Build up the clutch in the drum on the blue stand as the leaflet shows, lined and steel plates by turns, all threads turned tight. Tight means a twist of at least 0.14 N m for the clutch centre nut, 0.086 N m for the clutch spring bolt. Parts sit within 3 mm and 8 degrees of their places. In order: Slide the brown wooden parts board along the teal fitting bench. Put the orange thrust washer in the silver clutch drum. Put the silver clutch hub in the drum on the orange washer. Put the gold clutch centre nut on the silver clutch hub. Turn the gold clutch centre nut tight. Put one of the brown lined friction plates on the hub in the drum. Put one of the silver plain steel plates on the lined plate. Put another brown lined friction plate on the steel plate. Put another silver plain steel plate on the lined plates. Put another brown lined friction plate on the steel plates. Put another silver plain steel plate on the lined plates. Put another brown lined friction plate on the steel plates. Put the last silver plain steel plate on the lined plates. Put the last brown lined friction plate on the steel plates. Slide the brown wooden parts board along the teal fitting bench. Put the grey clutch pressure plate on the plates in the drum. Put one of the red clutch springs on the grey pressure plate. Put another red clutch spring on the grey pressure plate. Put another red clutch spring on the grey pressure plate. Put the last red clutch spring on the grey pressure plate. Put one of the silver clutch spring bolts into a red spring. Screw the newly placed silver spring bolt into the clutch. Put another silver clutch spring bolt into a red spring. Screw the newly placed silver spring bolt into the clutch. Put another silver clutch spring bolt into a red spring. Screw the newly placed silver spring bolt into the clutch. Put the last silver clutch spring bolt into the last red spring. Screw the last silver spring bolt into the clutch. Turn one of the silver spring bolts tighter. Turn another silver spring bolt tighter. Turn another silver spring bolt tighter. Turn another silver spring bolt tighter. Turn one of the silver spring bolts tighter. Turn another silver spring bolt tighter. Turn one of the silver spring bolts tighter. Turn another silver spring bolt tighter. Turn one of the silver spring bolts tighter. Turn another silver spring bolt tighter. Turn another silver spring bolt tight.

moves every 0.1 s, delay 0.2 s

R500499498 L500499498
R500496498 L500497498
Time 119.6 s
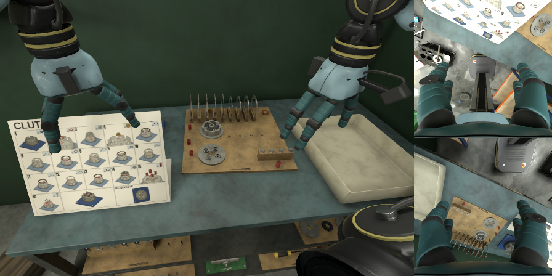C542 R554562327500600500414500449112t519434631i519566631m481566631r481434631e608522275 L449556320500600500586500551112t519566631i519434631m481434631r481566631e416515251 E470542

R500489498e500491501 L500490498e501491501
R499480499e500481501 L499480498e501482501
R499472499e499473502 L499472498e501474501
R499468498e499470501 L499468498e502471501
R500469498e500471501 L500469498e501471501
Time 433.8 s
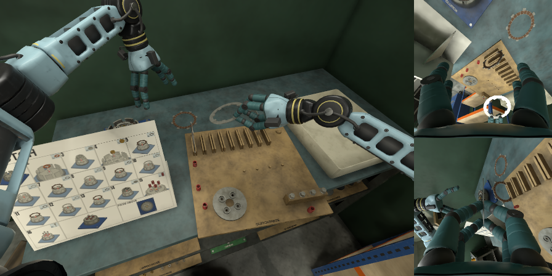C550 R522595356424544547538590477000t519495630i519506631m481506630r481495630e609572268 L466590373521597487550501587112t518566631i519434632m481434631r481566631e423550311 E510550

R499500499500500500500 L568501485495501491500
R500500499 L566501486496501491500
L563502486496501491500
L554502488497501492500
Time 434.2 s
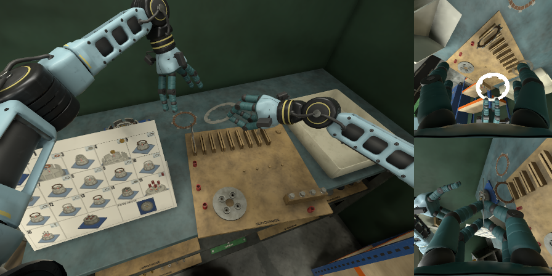C550 R520596357424544547537590477000t519495630i519506631m481506630r481495630e608572269 L487591369529594481551501586112t518566631i519434632m481434631r481566631e434551314 E510550

L543502490497501493500
L527501493
L514500495
hold
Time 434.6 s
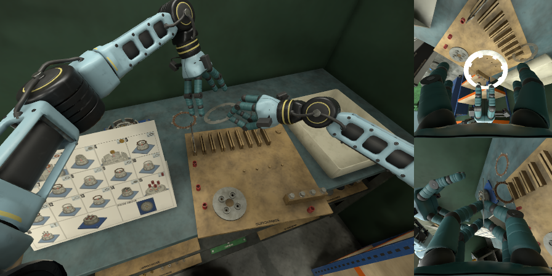C550 R520596357424544547537590477000t519495630i519506631m481506630r481495630e608572269 L504591366536591477553500585112t518566631i519434632m481434631r481566631e443552314 E510550

hold
hold
hold
hold
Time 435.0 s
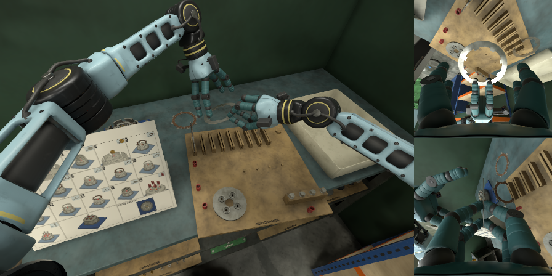C550 R520596357424544547537590477000t519495630i519506631m481506630r481495630e608572269 L506591366537590477553500585112t518566631i519434632m481434631r481566631e443552314 E510550

Rt500521488m500468477
R499499499 L498500498
L497500498
hold
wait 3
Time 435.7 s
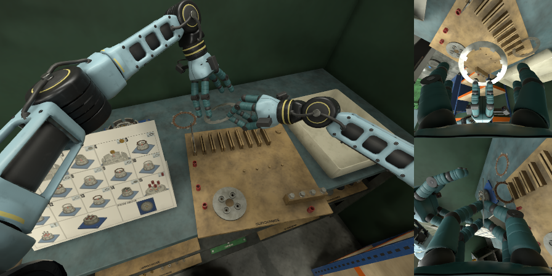C550 R520596357424544547537590477000t519495630i519506631m481506630r481495630e608572269 L506591366537590477553500585112t518566631i519434632m481434631r481566631e443552314 E510550

L502506497
L505513495
L508519494499500500500
L508520493
L508519493
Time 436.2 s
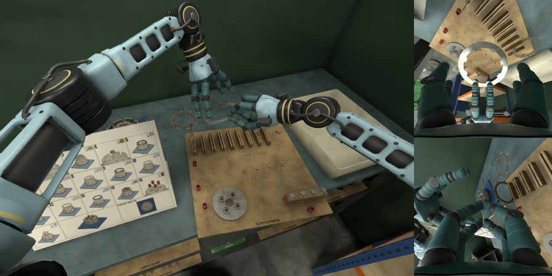C550 R520596357424544547537590477000t519495630i519506631m481506630r481495630e608572269 L507594365537590477553500585112t518566631i519434632m481434631r481566631e443554314 E510550

L507516493
hold
L502506496
hold
